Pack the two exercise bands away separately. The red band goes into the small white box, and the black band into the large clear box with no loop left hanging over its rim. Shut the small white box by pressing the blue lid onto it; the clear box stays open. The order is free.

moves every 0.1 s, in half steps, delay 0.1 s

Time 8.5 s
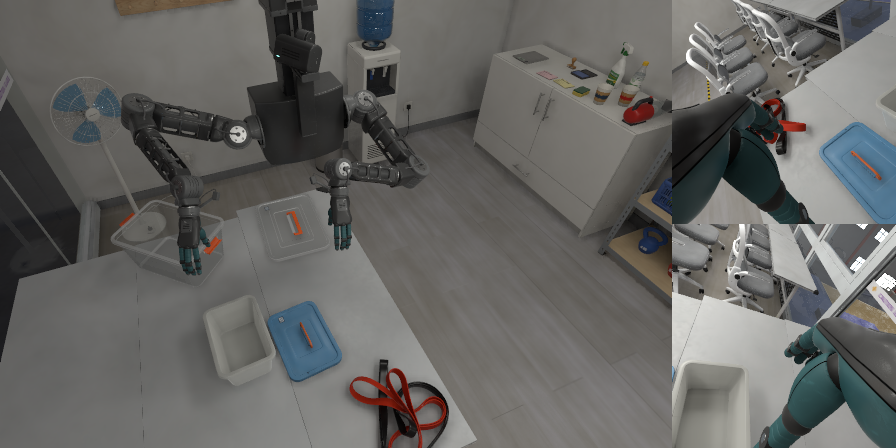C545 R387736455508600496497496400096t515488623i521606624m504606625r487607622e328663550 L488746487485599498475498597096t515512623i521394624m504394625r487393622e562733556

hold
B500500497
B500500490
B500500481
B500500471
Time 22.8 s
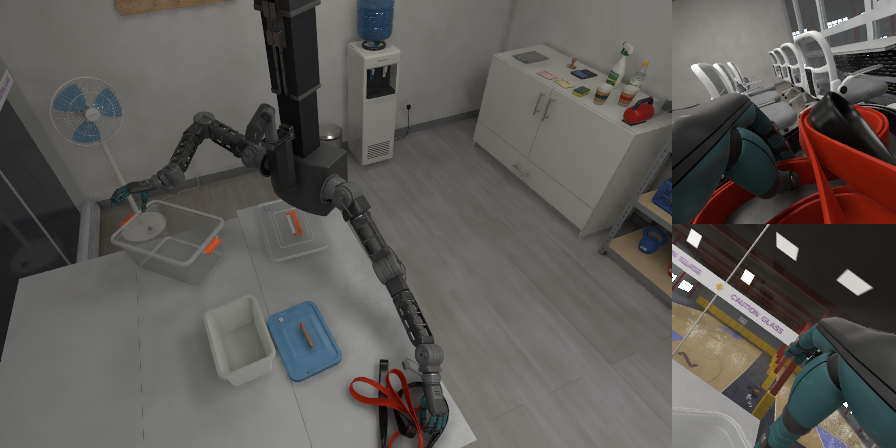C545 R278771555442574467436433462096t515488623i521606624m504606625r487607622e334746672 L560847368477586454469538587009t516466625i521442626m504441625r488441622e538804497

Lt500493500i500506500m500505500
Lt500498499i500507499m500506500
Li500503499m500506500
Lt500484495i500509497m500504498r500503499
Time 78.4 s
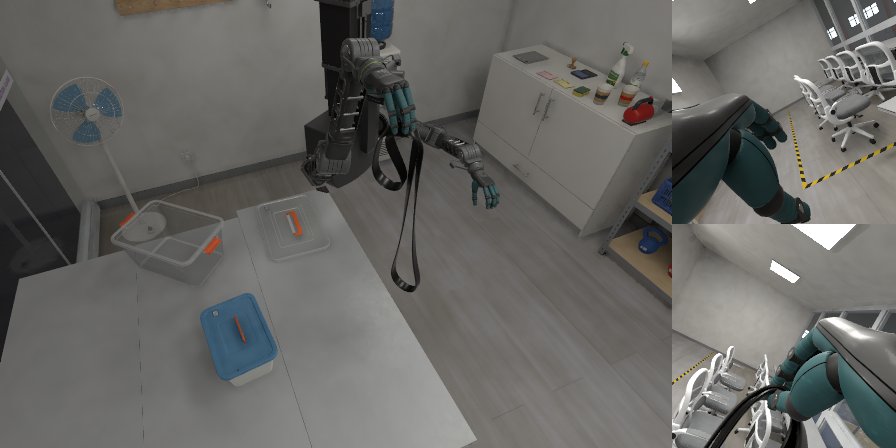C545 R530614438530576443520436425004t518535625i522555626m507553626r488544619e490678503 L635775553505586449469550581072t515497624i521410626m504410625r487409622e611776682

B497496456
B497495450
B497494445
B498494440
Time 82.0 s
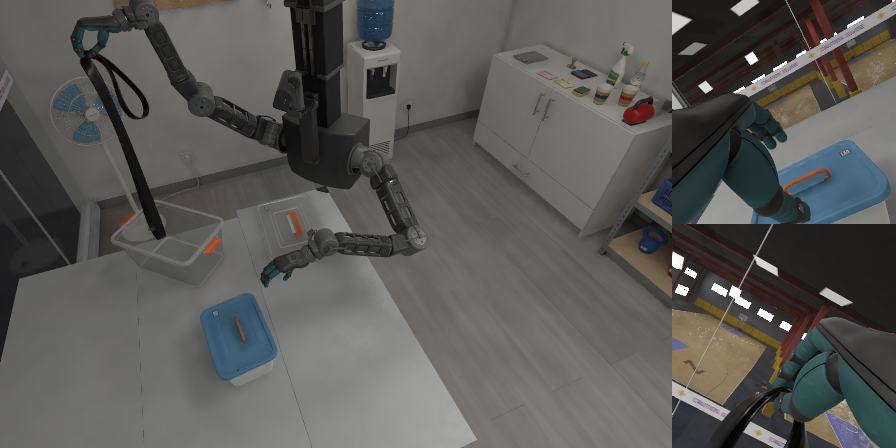C545 R307614550448576461430436469004t511536624i520553625m506556627r488547621e364678601 L437775464451586487575550544072t515497624i521410626m504410625r487409622e560776507

hold
hold
hold
hold
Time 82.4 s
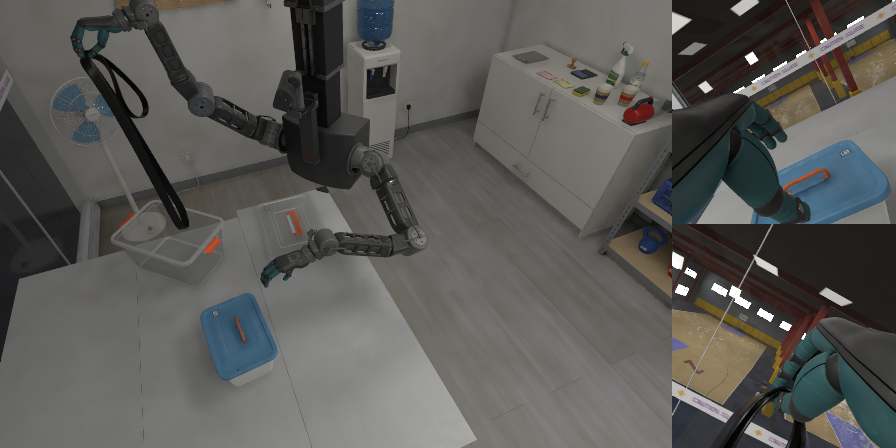C545 R307614550448576461430436469004t511536624i520553625m506556627r488547621e364678601 L437775464451586487575550544072t515497624i521410626m504410625r487409622e560776507

hold
hold
hold
hold
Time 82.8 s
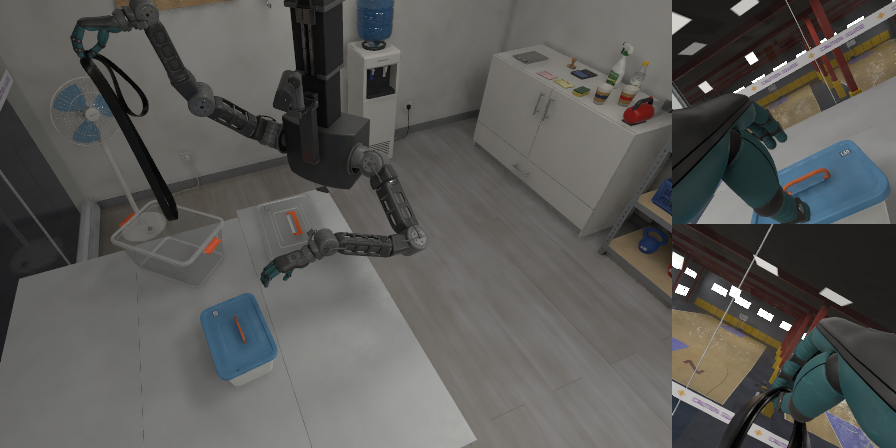C545 R307614550448576461430436469004t511536624i520553625m506556627r488547621e364678601 L437775464451586487575550544072t515497624i521410626m504410625r487409622e560776507

hold
hold
hold
hold
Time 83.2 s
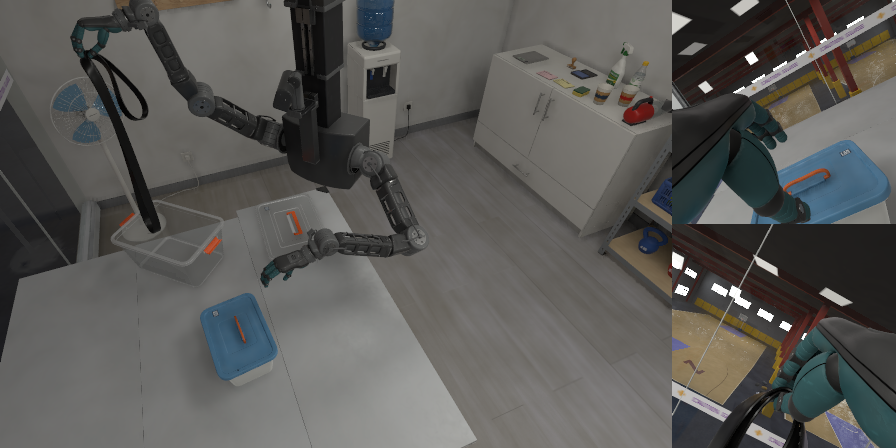C545 R307614550448576461430436469004t511536624i520553625m506556627r488547621e364678601 L437775464451586487575550544072t515497624i521410626m504410625r487409622e560776507

hold
hold
hold
hold
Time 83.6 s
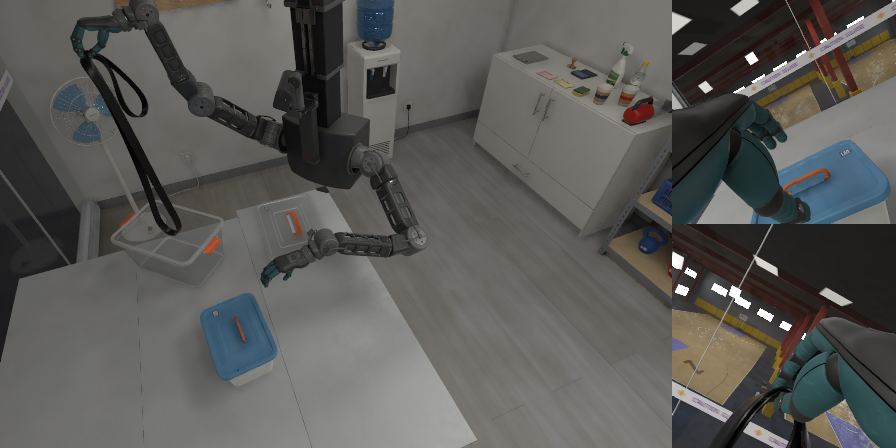C545 R307614550448576461430436469004t511536624i520553625m506556627r488547621e364678601 L437775464451586487575550544072t515497624i521410626m504410625r487409622e560776507

hold
hold
hold
hold
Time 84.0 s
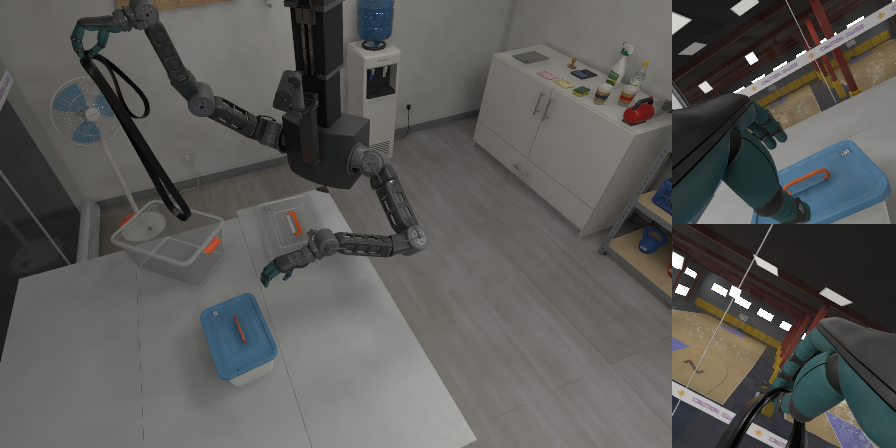C545 R307614550448576461430436469004t511536624i520553625m506556627r488547621e364678601 L437775464451586487575550544072t515497624i521410626m504410625r487409622e560776507

hold
hold
hold
hold
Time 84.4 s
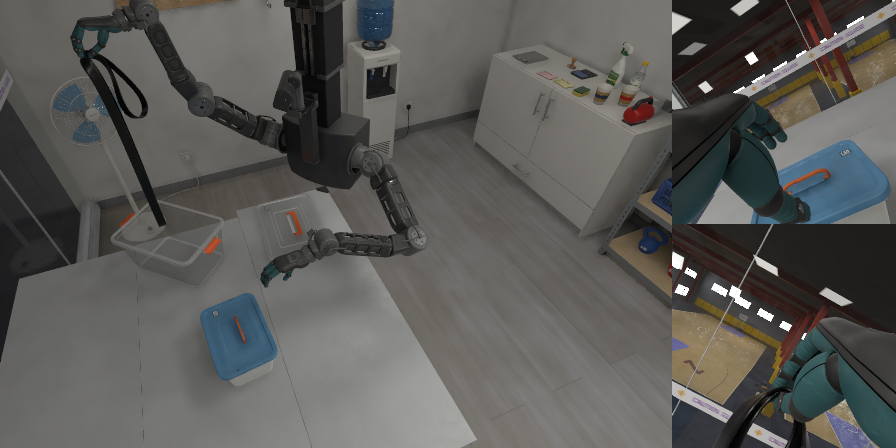C545 R307614550448576461430436469004t511536624i520553625m506556627r488547621e364678601 L437775464451586487575550544072t515497624i521410626m504410625r487409622e560776507

R501504502
R506532510
R514562518
R516580524
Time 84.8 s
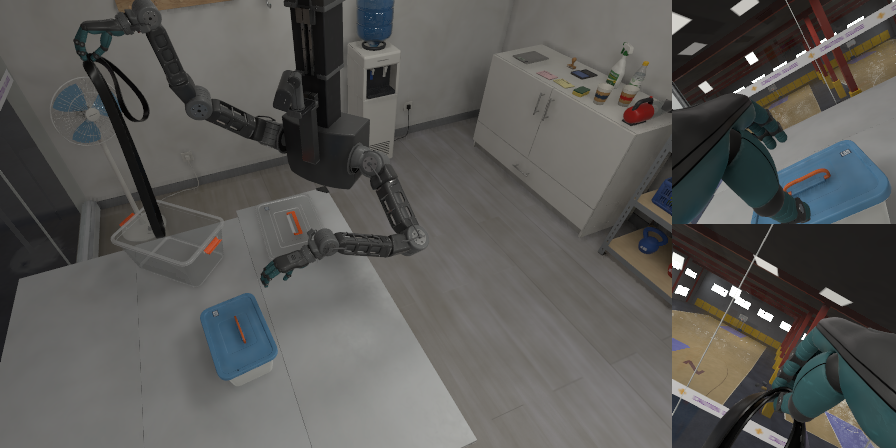C545 R308618551448576461430436469004t511536624i520553625m506556627r488547621e361681601 L437775464451586487575550544072t515497624i521410626m504410625r487409622e560776507

R519586525
R515592520499502496500
R512598513498502494500
R507604508499504492500e460584535
